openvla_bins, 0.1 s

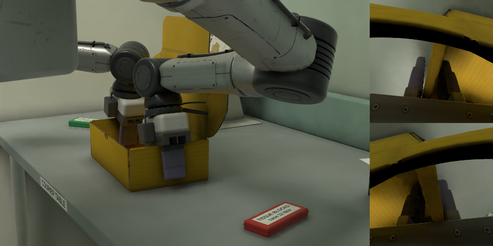R -26 89 976, 12 99 -2, 42 -7 -90, 24. L -131 29 1187, -10 89 44, 42 44 -79, 22. Base. Camera 336, 0 -97 -23

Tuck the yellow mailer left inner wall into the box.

128 128 128 128 128 128 63 128 130 129 128 128 128 44 128 128 128
